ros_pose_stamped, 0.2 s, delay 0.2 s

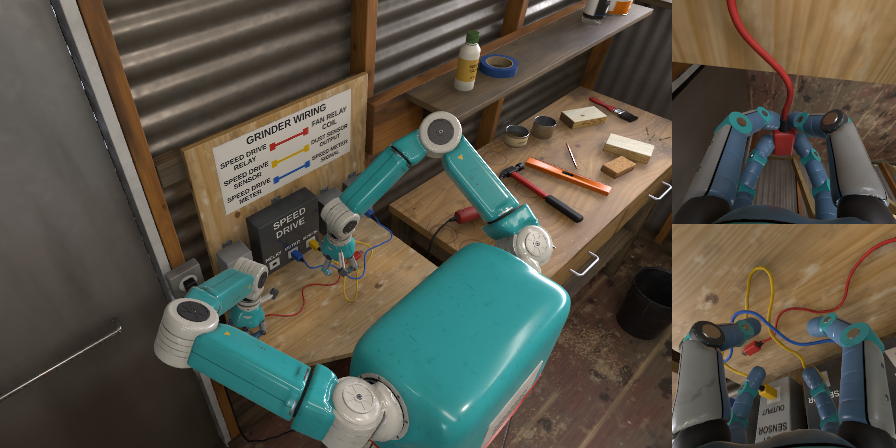R 421 -63 995, 18 -14 -97, 98 13 16, 58, tips 0 -36 123, 36 0 123, 0 36 123, -35 0 123. L 460 228 897, -2 22 -98, -66 -73 -15, 20, tips 0 13 122, 12 0 122, 0 -20 122, -19 0 122. Base. Camera -213 553 1964, 52 -51 -68, -70 -72 -1
right_pose: {position: {x: 0.4206, y: -0.0629, z: 0.9946}, orientation: {x: 0.658, y: 0.744, z: 0.009, w: 0.114}}
right_gripper: {position: 0.0583}
right_thumb: {thumb_x: 0.0000, thumb_y: -0.0358, thumb_z: 0.1228}
right_index: {index_x: 0.0357, index_y: 0.0000, index_z: 0.1229}
right_middle: {middle_x: 0.0000, middle_y: 0.0359, middle_z: 0.1228}
right_ring: {ring_x: -0.0353, ring_y: 0.0000, ring_z: 0.1229}
left_pose: {position: {x: 0.4596, y: 0.2280, z: 0.8971}, orientation: {x: -0.930, y: 0.352, z: 0.047, w: 0.100}}
left_gripper: {position: 0.0199}
left_thumb: {thumb_x: 0.0000, thumb_y: 0.0131, thumb_z: 0.1216}
left_index: {index_x: 0.0121, index_y: 0.0000, index_z: 0.1219}
left_middle: {middle_x: 0.0000, middle_y: -0.0202, middle_z: 0.1217}
left_ring: {ring_x: -0.0195, ring_y: 0.0000, ring_z: 0.1225}
base: {forward: 0.0000, left: 0.0000, turn_left: 0.000}

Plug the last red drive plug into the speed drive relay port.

right_pose: {position: {x: 0.4375, y: -0.0148, z: 0.9841}, orientation: {x: 0.692, y: 0.713, z: 0.006, w: 0.113}}
right_gripper: {position: 0.0582}
right_index: {index_x: 0.0352, index_y: 0.0000, index_z: 0.1227}
right_middle: {middle_x: 0.0000, middle_y: 0.0357, middle_z: 0.1228}
right_ring: {ring_x: -0.0354, ring_y: 0.0000, ring_z: 0.1228}
left_pose: {position: {x: 0.4034, y: 0.3160, z: 0.9038}, orientation: {x: -0.941, y: 0.321, z: 0.052, w: 0.098}}
left_gripper: {position: 0.0046}
left_thumb: {thumb_x: 0.0000, thumb_y: 0.0039, thumb_z: 0.1167}
left_index: {index_x: -0.0031, index_y: 0.0000, index_z: 0.1129}
left_middle: {middle_x: 0.0000, middle_y: -0.0051, middle_z: 0.1147}
left_ring: {ring_x: -0.0033, ring_y: 0.0000, ring_z: 0.1145}
base: {forward: 0.0001, left: 0.0000, turn_left: 0.000}
